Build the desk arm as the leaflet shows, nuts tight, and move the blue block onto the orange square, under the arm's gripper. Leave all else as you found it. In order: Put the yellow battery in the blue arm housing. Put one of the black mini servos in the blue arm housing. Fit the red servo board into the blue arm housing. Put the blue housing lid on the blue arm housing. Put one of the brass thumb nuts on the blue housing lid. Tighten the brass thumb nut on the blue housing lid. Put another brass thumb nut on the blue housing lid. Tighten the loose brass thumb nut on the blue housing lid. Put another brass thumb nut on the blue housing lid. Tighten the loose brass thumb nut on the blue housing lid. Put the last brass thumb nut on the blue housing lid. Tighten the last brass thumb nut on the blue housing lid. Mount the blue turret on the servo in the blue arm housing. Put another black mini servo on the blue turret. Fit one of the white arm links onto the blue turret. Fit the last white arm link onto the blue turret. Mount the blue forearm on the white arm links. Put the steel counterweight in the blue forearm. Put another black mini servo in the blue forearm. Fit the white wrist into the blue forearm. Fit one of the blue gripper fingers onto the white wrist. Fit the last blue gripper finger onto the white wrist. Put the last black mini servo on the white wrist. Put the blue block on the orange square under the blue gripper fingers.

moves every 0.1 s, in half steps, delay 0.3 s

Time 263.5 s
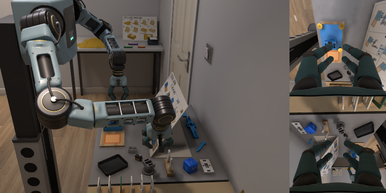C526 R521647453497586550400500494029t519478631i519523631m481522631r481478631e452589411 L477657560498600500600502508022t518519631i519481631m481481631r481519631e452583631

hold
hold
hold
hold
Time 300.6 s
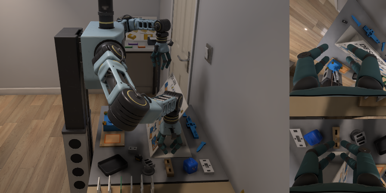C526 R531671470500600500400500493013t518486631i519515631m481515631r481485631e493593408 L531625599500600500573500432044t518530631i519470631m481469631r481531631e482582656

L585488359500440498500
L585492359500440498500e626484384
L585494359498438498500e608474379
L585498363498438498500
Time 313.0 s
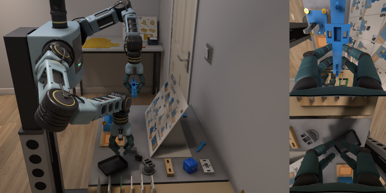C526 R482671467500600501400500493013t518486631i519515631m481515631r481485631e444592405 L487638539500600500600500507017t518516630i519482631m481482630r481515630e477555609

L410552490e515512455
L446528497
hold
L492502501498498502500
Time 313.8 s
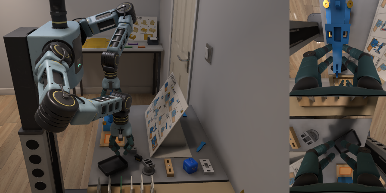C526 R482671467500600500400500493013t518486631i519515631m481515631r481485631e445592405 L466652536499600500600501507017t518516630i519482631m481482630r481516630e480557600

L498502502
L500504502
L500508502
L500512502
L500514502
L500514502500500500500
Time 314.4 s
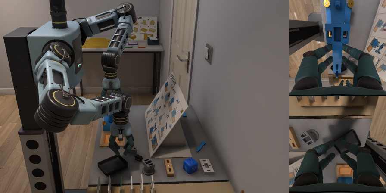C526 R482671467500600501400500493013t518486631i519515631m481515631r481485631e444592405 L466653536499600499600501507017t518516630i519482631m481482630r481516630e480557600

L498514502
L498516502
L498516502
L498516502
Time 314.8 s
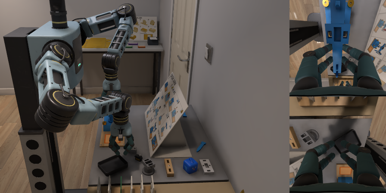C526 R482671467500600501400500493013t518486631i519515631m481515631r481485631e444592405 L466654536499600499600501507017t518516630i519482631m481482630r481516630e481558599

L498514502
hold
hold
hold
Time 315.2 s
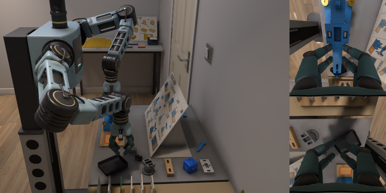C526 R482671467500600501400500493013t518486631i519515631m481515631r481485631e444592405 L466657536499600500600501507017t518516630i519482631m481482630r481516630e481560598

Lt500485494i500528485m500528486r500474487
Lt500495498i500509497m500509497r500492497
Lt500501500i500499500m500499500r500501500
Lt500503500i500496500m500496500r500503500
Lt500504500i500496500m500496500r500504500
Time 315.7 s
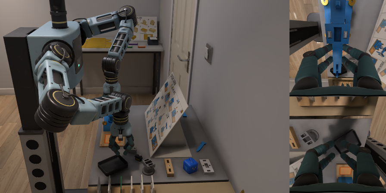C526 R482671467500600501400500493013t518486631i519515631m481515631r481485631e445592405 L466658536499600500600501507017t518516630i519482631m481482630r481516631e482561598

Li500497500
Lr500504500
Lt500501500
hold
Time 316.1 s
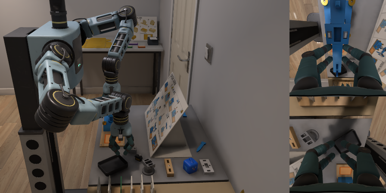C526 R482671467500600501400500493013t518486631i519515631m481515631r481485631e445592405 L466658536499600500600501507024t518519630i519479631m481479631r481519631e482561598

hold
R502508526500472500500t500492500i500507500m500507500r500493500 L501464508500508500500
R507518551500442500500t500484500i500516500m500516500r500484500 L509434519500520500500
R509528573500414500500 L531430554500544500500
R511534585498400498500 L552450592500564500500t500501500
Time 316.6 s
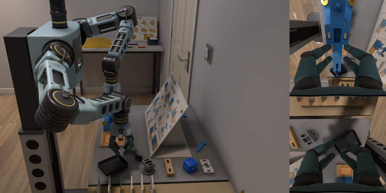C526 R482671467500600501400500493013t518486631i519515631m481515631r481485631e444592405 L466658536499600500600501507028t518521630i519477631m481477631r481523631e482561598

R512536591498394498500 L570480621500578500500t500502501i500499500m500499500r500501500
R512538591498392498500 L579502635500584500500
R512538591500392498500e568544566 L581516639500588498500
R510538589500392498500 L581524639500588498500e428554622
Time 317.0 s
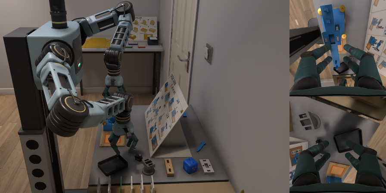C526 R484676477499600500412500452043t518470631i519530631m481530631r481470631e455602412 L471649544499600500599501485028t518522630i519477631m481477631r481523631e475556614

R510536587500392498500 L579536637502590496500e429576610
R511534583500398498500 L574552633502588498500e436588590
R506524561500424500500 L559578610502584498500e458578557
R504514536 L541594581502574498500e478578531
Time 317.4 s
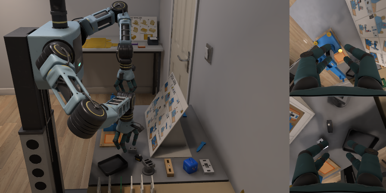C526 R486682491500600500453500412045t518470631i519531631m481531631r481469631e465608423 L484651565499600499582500442031t518524631i519476631m481476631r481524631e465562633

L521578545502554498500e491556515
R498502502 L509548521
hold
hold
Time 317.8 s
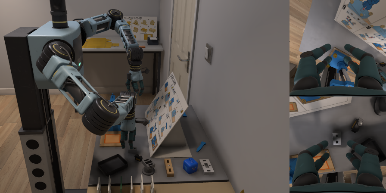C526 R488686501500600499491499400045t518470631i519531631m481531631r481469631e470611429 L494662581499600499549500413031t518524631i519476631m481476631r481524631e459574641

hold
hold
hold
hold
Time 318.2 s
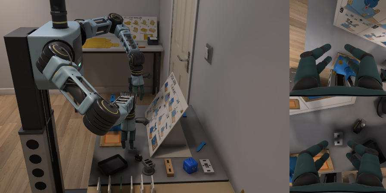C526 R488686501500600500492500400045t518470631i519531631m481531631r481469631e470611429 L494666583500600500541500409031t518524631i519476631m481476631r481524631e459576641

hold
hold
L498500498
hold
hold
L498498498
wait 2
R498516498t500505500i500495500m500495500r500505500
R498534496
R498544496i500495500m500495500r500505500
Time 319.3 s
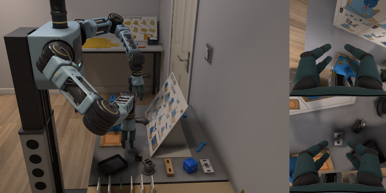C526 R488686501500600500492500400045t518470631i519531631m481531631r481469631e470611429 L495666583500600500541500409031t518524631i519476631m481476631r481524631e459576641

R500542496t500505500i500495500m500495500r500505500
R498528498i500495500m500495500r500505500
Rt500504500i500495500m500495500r500505500
R498506500t500504500i500495500m500495500r500505500
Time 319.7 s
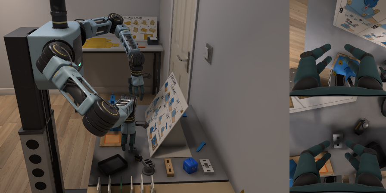C526 R488691500500600500492500400034t518475631i519525631m481525631r481474631e469613430 L495666583500600500541500409031t518524631i519476631m481476631r481524631e459576641

Rt500504500i500495500m500495500r500505500
Rt500504500i500495500m500495500r500505500
Rt500504500i500498500m500495500r500505500
Rt500499500i500500499m500495500r500505500
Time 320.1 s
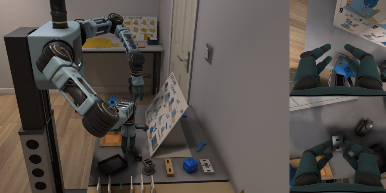C526 R488693500500600500492500400024t518480631i519520631m481520631r481480631e469613431 L495666583500600500541500409031t518524631i519476631m481476631r481524631e459576641

Rt500499500m500495500r500505500
Rm500495500r500505500
Rm500495500r500505500
Ri500501500m500495500r500505500
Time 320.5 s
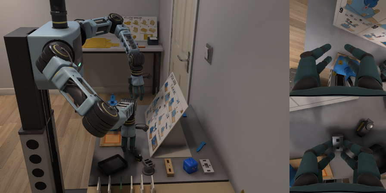C526 R488693500500600500492500400022t518481631i519520631m481515631r481485631e469614431 L495666583500600500541500409031t518524631i519476631m481476631r481524631e459576641

Rm500495500r500505500
Rm500495500r500505500
Rt500505498i500494498m500494497r500506497
Rt500514495i500480493m500482490r500518490
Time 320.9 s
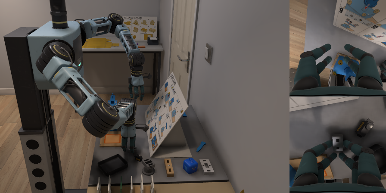C526 R488693500500600500492500400023t518481631i519520631m481508631r481491631e469614431 L495666583500600500541500409031t518524631i519476631m481476631r481524631e459576641

Rt500500501i500499501m500497500r500503500
Rt500506498i500489496m500488494r500512494
Rt500515494i500477490m500476486r500524486
Rt500522489i500468482m500468477r500532477
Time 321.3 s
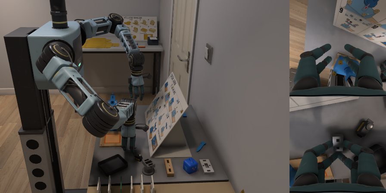C526 R488693500500600500492500400019t518483630i519519630m481506631r481494631e469614431 L495666583500600500541500409031t518524631i519476631m481476631r481524631e459576641

hold
Ri500468483r500532477
Rm500469478
Rt500520491
hold
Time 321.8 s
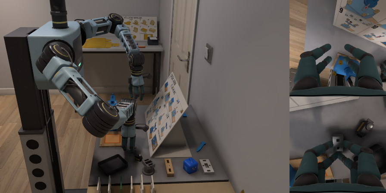C526 R488693500500600500492500400017t518484630i519518630m481505630r481495630e469614431 L495666583500600500541500409031t518524631i519476631m481476631r481524631e459576641

R498498500
hold
R500498502
hold
hold
R498498500
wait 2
R498460498500490498500
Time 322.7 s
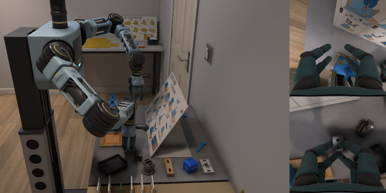C526 R488693501500600500492500400017t518484630i519518630m481505630r481495630e469614431 L495666583500600500541500409031t518524631i519476631m481476631r481524631e459576641

R498420500500478498500
R498376500500456496500
R496352502498436496500
R489340513498420496500
R482342529498414496500
R468362562498410496500
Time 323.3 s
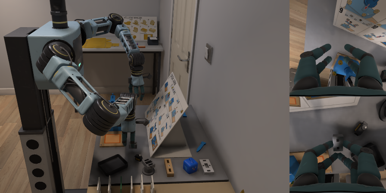C526 R488681501501600500505500400017t518484630i519518630m481505630r481495630e471607428 L495666583500600500541500409031t518524631i519476631m481476631r481524631e459576641

R456386593498410496500
R444412621498410496500
R437430636498410496500
R433442644500410496500
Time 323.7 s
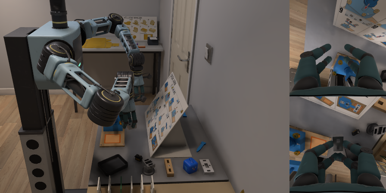C526 R486658506504600501548499412017t518484630i519518630m481505630r481495630e478600432 L495666582500600500541500409031t518524631i519476631m481476631r481524631e459576641

R431450646502410496500
R431452646504410498500
R433460644504412498500
R440486630504416498500
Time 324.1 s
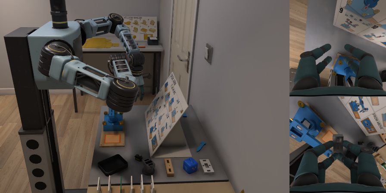C526 R478648524505600502580497440017t518484630i519518630m481505630r481495630e486598448 L495666583500600500541500409031t518524631i519476631m481476631r481524631e459576641

R449514609504424498500
R465524572506446498500
R480518537
hold
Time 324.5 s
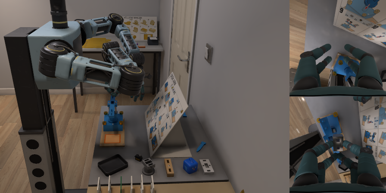C526 R468642547504600505599497483017t518484630i519518630m481505630r481495630e491595472 L495666583500600500541500409031t518524631i519476631m481476631r481524631e459576641

hold
hold
hold
Ri500468482
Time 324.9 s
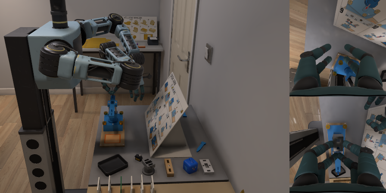C526 R464645556503600508600496507017t518484630i519518630m481505630r481495630e490596481 L495666583500600500541500409031t518524631i519476631m481476631r481524631e459576641

hold
hold
hold
hold
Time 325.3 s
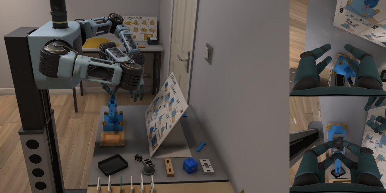C526 R464646556503600508600496507017t518484630i519518630m481505630r481495630e490596481 L495666583500600500541500409031t518524631i519476631m481476631r481524631e459576641

hold
R498498496
hold
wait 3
R498502498
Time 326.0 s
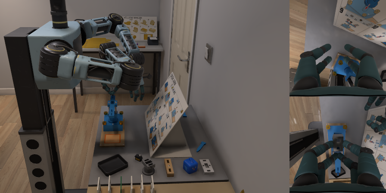C526 R464646556503600509600496506017t518484630i519518630m481505630r481495630e490596481 L495666583500600500541500409031t518524631i519476631m481476631r481524631e459576641

R498506496498500500500
R498510494
R498510494
R498512496
R498512496
R498514498
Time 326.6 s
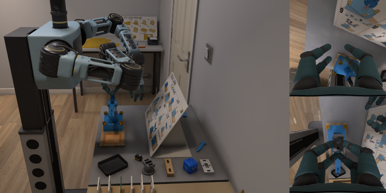C526 R464646556503600508600496507017t518484630i519518630m481505630r481495630e490596481 L495666583500600500541500409031t518524631i519476631m481476631r481524631e459576641

R498514498
R498514500
R498514500
R498514500
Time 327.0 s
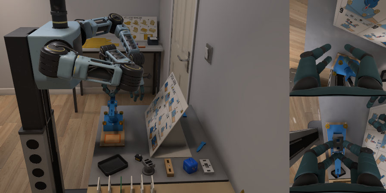C526 R464649555503600507600496507017t518484630i519518630m481505630r481495630e489597480 L495666583500600500541500409031t518524631i519476631m481476631r481524631e459576641

R498512498
hold
hold
Rt500519492i500467481
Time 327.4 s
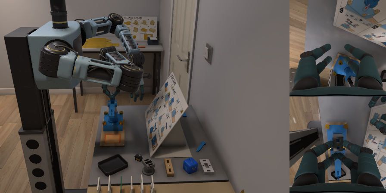C526 R464651556503600507600496507017t518484630i519518630m481505630r481495630e489598480 L495666583500600500541500409031t518524631i519476631m481476631r481524631e459576641

hold
hold
Rt500514495i500476489m500477486r500523486
Rt500504499i500493498m500493497r500507497
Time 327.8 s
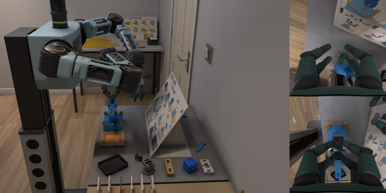C526 R464652556503600508600496507017t518484630i519518630m481505630r481495630e489598480 L495666583500600500541500409031t518524631i519476631m481476631r481524631e459576641

Rt500499500i500501500m500501500r500499500
Rt500497500i500503500m500503500r500497500
Rt500495500i500505500m500506500r500494500
Rt500488500i500511500m500518500r500482500
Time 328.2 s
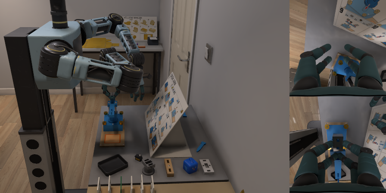C526 R464652556503600508600496507020t518483630i519519631m481506631r481494631e489598480 L495666583500600500541500409031t518524631i519476631m481476631r481524631e459576641

Rt500491500i500509500
Rt500497500i500503500
Ri500498501
hold
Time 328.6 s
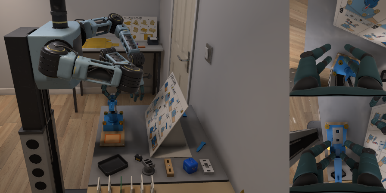C526 R464652556503600508600496507039t518473631i519528631m481519631r481481631e489598480 L495666583500600500541500409031t518524631i519476631m481476631r481524631e459576641

Rt500501501i500498500
R498500498m500501500
hold
hold
R501464492496512500500 L498498502
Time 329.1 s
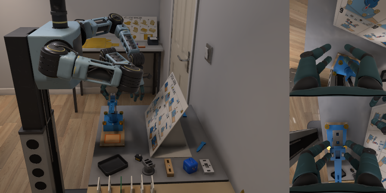C526 R464652556503600508600496507035t518474631i519526631m481525631r481475631e489598480 L495666583500600500541500409031t518524631i519476631m481476631r481524631e459576641

R507432478492526501500 L500498504
R526426444484554503500
R544446405478578505500e514466439
R560478372473596508500e512468405
R569498356471604512500
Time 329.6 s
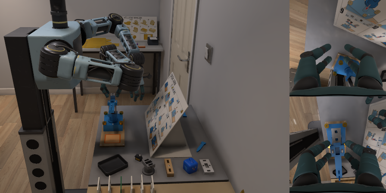C526 R465645553503600504600497496035t518474631i519526631m481526631r481475631e490595479 L495666583500600500541500409031t518524631i519476631m481476631r481524631e459576641

R572512348473606516500
R572516348473608520500
R572520346477608523500
R574520346480608527500
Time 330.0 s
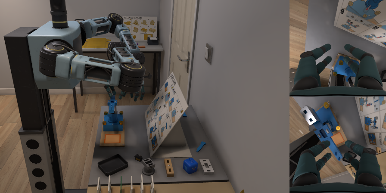C526 R475643533496599491585499447035t518474631i519526631m481526631r481475631e491592463 L495666583500600500541500409031t518524631i519476631m481476631r481524631e459576641

R574524344484608529500
R572532346488608529500
R565556358494608532500
R554586379498608532500
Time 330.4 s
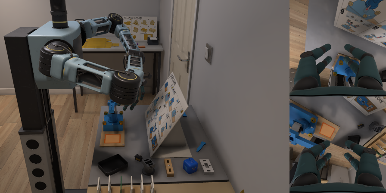C526 R486646510475596488542500409035t518474631i519526631m481526631r481475631e485593441 L495666584500600500541500409031t518524631i519476631m481476631r481524631e459576641

R536620414502608530500
R522644445506606528500
R510650471508600525500
R501640484511592521500
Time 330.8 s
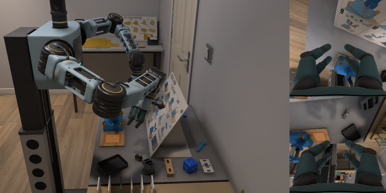C526 R495657491456590507485500401035t518474631i519526631m481526631r481475631e474597426 L495666583500600500541500409031t518524631i519476631m481476631r481524631e459576641

R499600492509566513500
hold
R498522500
hold
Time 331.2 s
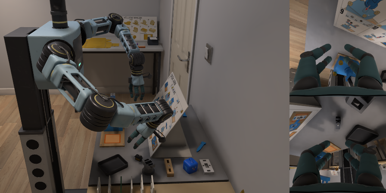C526 R496677488454583531443499418035t518474631i519526631m481526631r481475631e469603423 L495666583500600500541500409031t518524631i519476631m481476631r481524631e459576641

hold
hold
hold
hold
